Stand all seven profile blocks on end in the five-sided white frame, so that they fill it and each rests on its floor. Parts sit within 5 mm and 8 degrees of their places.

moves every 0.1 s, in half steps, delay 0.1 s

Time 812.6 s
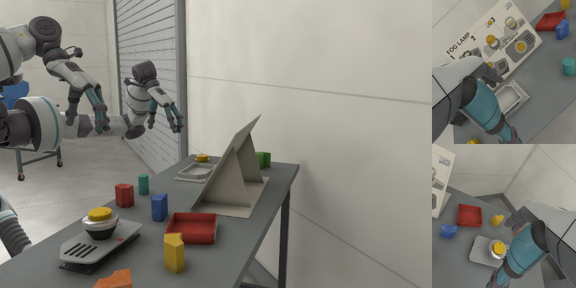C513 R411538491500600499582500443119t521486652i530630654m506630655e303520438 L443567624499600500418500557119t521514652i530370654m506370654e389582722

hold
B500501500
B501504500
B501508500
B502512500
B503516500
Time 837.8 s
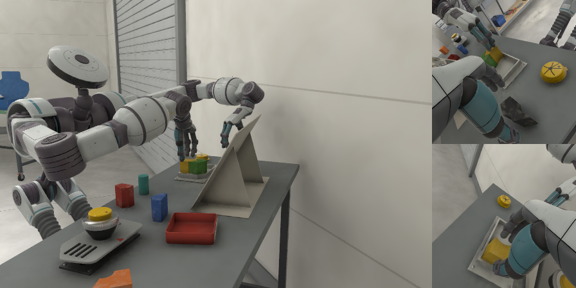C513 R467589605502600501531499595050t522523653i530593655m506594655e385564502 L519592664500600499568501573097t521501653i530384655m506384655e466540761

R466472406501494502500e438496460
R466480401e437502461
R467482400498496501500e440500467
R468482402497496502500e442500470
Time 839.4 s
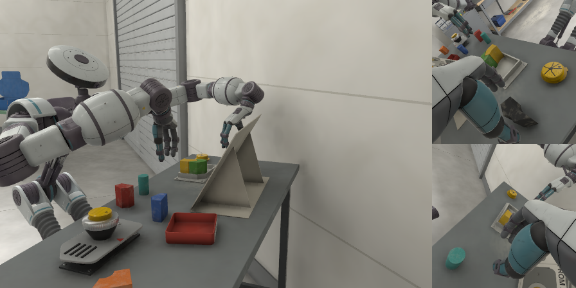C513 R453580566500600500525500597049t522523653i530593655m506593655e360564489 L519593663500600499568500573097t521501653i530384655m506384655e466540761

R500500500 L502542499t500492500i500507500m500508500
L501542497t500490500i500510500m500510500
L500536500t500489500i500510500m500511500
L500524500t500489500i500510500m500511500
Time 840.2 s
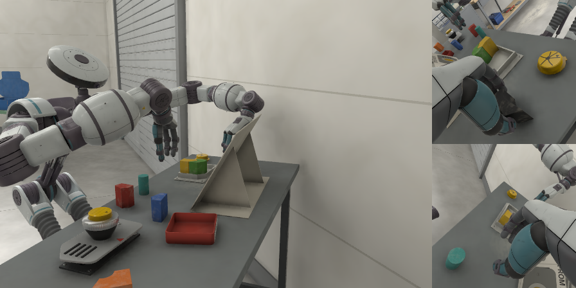C513 R453580566500600500525500597049t522523653i530593655m506593655e359564489 L519602663501600500569500573054t521480654i529404655m506407655e467542761

Lt500497499i500504499m500501499
Lt501491498i500508498m500503498
Lt501486498i500510498m500504498
hold
L500496500t501485498i500511499m500505499
L500474500
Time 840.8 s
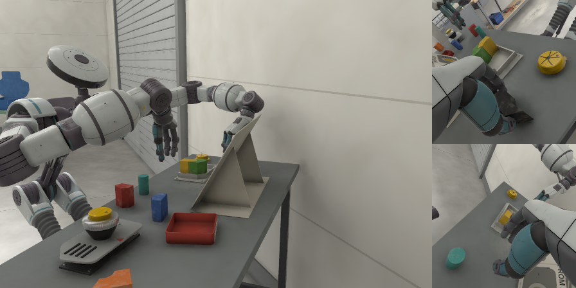C513 R453580566500600500525500597049t522523653i530593655m506593655e359564488 L519603663501600500569500573052t521480653i530406654m506409654e467542761

L498452497500496500500
L488444484500474500500
L475450471500452500500e476516533
L464468456498438501500
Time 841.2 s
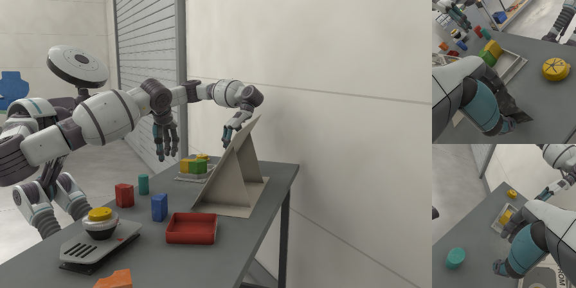C513 R453580566500600500525500597049t522523653i530593655m506593655e359564488 L517593661500600501559499581051t521480653i530407655m506409654e464542764

L457484449498432501500
L454492444498432501500
L453494442497432499500
L453494442497432499500
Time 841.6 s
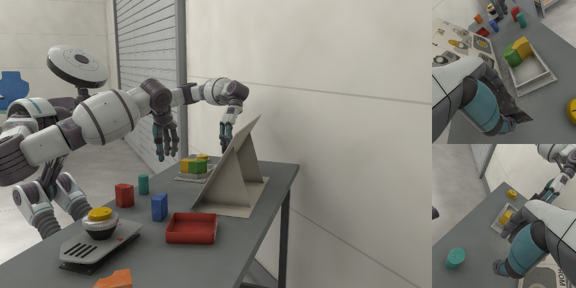C513 R453580566500600500525500597049t522523653i530593655m506593655e359564489 L509590650499600502514499599051t521480653i530407655m506409654e459546770

L454492444496434498500
L455494445496436498500
L455494445497438499500
L456494447497438499500e511458477
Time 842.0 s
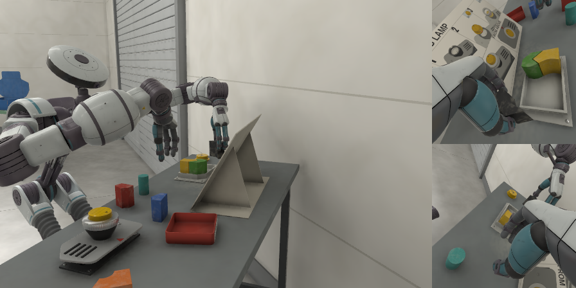C513 R453580566500600500525500597049t522523653i530593655m506593655e359564489 L499589638499600501466499594051t521480653i530407655m506409654e459541770

L459496448499440498500e519446462
L459496448499440498500
L458496446499438498500
L462504453499444498500
